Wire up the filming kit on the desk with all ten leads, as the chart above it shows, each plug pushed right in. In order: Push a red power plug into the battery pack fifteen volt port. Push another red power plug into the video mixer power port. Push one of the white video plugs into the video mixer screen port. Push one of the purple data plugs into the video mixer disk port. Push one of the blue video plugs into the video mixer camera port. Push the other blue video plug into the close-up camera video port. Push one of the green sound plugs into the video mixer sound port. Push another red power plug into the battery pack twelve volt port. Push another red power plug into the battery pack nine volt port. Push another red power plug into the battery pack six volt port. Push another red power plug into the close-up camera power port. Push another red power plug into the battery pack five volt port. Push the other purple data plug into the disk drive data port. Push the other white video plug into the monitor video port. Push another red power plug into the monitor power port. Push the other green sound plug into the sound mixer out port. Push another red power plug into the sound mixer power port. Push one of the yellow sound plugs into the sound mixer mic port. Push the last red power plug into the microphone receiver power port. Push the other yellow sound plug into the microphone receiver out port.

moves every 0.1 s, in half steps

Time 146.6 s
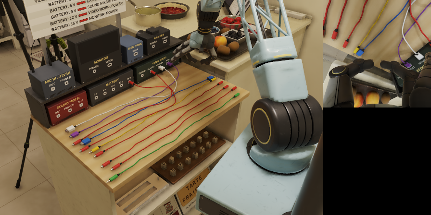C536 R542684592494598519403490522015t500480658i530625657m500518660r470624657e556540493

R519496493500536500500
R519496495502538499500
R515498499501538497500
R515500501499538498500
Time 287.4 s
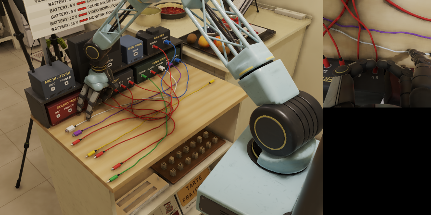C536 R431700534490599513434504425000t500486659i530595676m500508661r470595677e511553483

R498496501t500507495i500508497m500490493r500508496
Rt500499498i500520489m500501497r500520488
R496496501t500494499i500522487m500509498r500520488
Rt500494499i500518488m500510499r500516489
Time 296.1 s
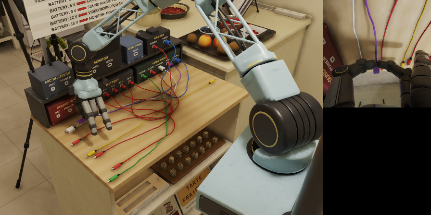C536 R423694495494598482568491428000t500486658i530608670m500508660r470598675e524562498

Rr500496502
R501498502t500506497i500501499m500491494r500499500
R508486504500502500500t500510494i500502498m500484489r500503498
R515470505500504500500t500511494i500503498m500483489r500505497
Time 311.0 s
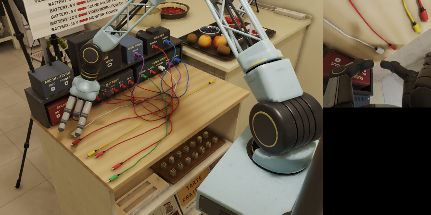C536 R417688494468594491498489401015t500480658i530625657m500518660r470622659e529550492

R506496487500460494500
R505496490500460494500
R501496496500460494500
R499496496502460493500
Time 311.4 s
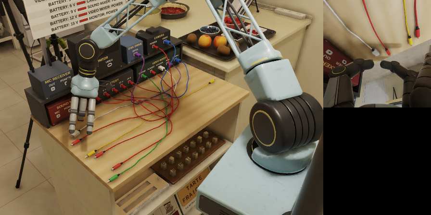C536 R418687492476595483526490404015t500480658i530625657m500518660r470622659e531557498

R495496498502460493500
R494496500502460493500
R492494501502460495500
R492496503504460494500
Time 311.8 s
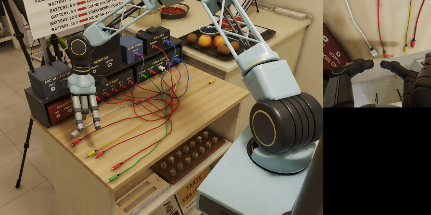C536 R417686492485597479552490415015t500480658i530625657m500518660r470622659e529563501

R492494501505462496500
R490498502505462496500
R491500503505466496500
R491504503503470497500
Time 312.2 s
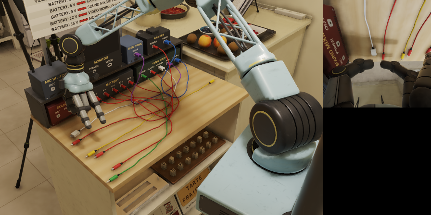C536 R416686492493598479573491432015t500480658i530625657m500518660r470622659e524568502

R491504505503478497500
R492504507503484497500
R494504507502490499500
R495504504500494500500
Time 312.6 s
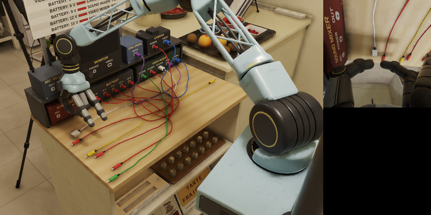C536 R414687493498598480581490442015t500480658i530625657m500518660r470622659e521571502

hold
R498500501
hold
hold
R501514502
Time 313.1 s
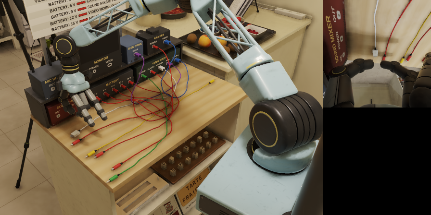C536 R414687494498598480581490443015t500480658i530625657m500518660r470622659e521572502

R501530502
R503554503500498500500
R503570503
R503572503
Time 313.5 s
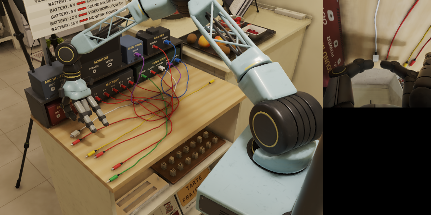C536 R414695494498598480582490443015t500480658i530625657m500518660r470622659e519577504

R501560502
R501542502
R503532501
R503522501
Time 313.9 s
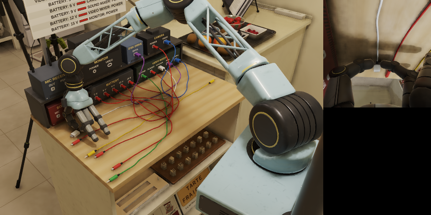C536 R414707495498598480582490443015t500480658i530625657m500518660r470622659e517583505

R500514500
R500508500
Rt500500501
hold
R502506499t500499502
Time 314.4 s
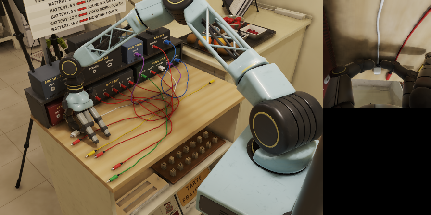C536 R414708495497598481582491443013t500481656i530625657m500518660r470622659e516583505

hold
Rt500498502
R501506497t500498503
R498506494
R497504491t500499502m500498500r500502498
R497504491t500503501m500495500
hold
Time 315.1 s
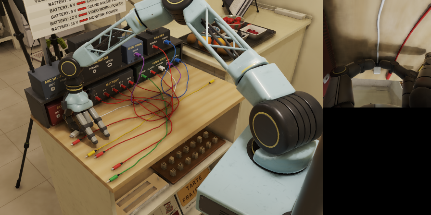C536 R414708494497598481582491443010t500482657i530625657m500516660r470622660e516583505

Rt500503501m500495500r500503497
R501504496t500502501m500495500
Rt500502501m500495500
Rt500502501m500495500
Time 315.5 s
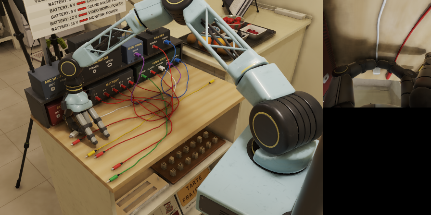C536 R413708494497598481582491443000t500486657i530625657m500510660r470621660e516583505

Rt500498501m500499500
Rt500500501i500498502m500497498r500503497
Rt500502500i500494505m500495497r500499500
R499502498t500502500i500493506r500497502
R499496498i500493506r500497502
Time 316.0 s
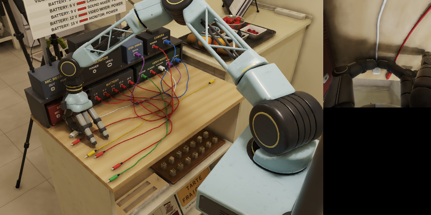C536 R413708494498598481582491443000t500486657i530619662m500509660r470614666e516583505

R501488497i500492506
R504478499i500494504r500502499
R507468502i500496503m500497499r500502498
R513460506t500501500i500496502r500503498
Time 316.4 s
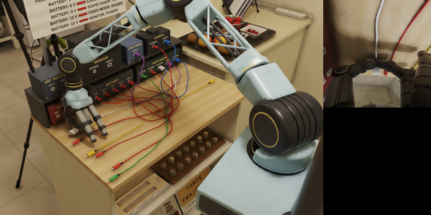C536 R414704494498598480582491443000t500486657i530613667m500508660r470613667e517581505

R520452508
R522454507i500498501r500499500
R518462504r500501499e524480502
R512476504
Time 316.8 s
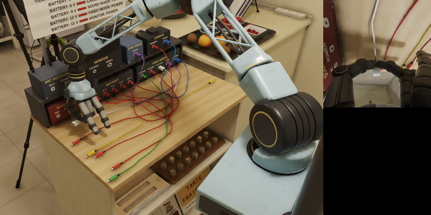C536 R418695495497598481582491443000t500486657i530610668m500508660r470611668e522574504

R508486504
hold
R499498498
hold
hold
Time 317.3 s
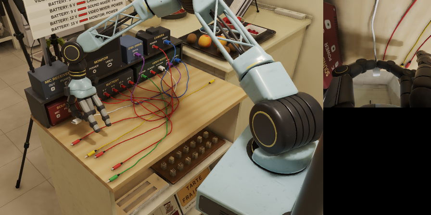C536 R419694495498598480582491443000t500486657i530610668m500508660r470612668e524574505

R510488498500504500500t500503498m500495497
R521474499502508499500t500506497i500497502m500491495r500503498
R533458497502516499500t500507497i500493504m500489494r500500499
R537448497502526499500i500492505r500498501
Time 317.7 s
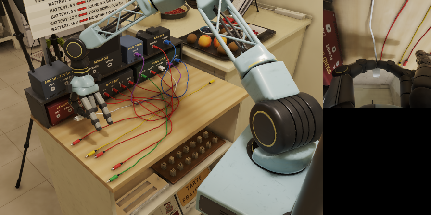C536 R422689495497598481578491439000t500487657i530607670m500507660r470612667e527568503

R536444504500534500500t500508496i500492504m500488493r500496502
R531442514500538500500t500510495i500493503m500485491r500492505
R527446522501540497500t500511494i500495502m500482489r500492505
R524448525501540497500t500512493i500497502m500481488r500492505
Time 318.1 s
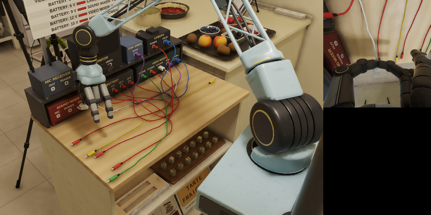C536 R429678497492598484560491420000t500487658i530598675m500507660r470605672e536555499

R522450526501540497500i500499501m500480486r500495502
R521454528499540498500t500513492i500501500m500479486r500498501
R521458528501540497500m500479485r500499500
R521460528501540497500t500514491i500501499m500478484r500498501
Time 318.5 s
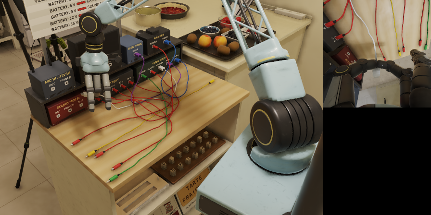C536 R433668503489599487534491406000t500487658i530598675m500507661r470600674e541546493

R521464528501540497500m500477484
R522470530501540497500
R522476530501538497500t500515490i500499500m500476483r500498501
R524480530501538497500
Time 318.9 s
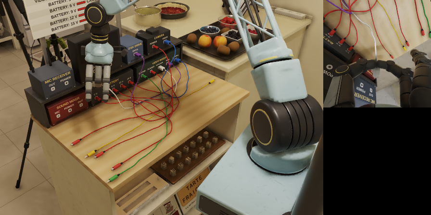C536 R437662509488599491506492401000t500487658i530598675m500507661r470598675e544539488

R526486529502540499500t500516489i500498501m500475481r500497501
R528490530502540499500
R527494528499540498500e512484487
R528498530499540498500
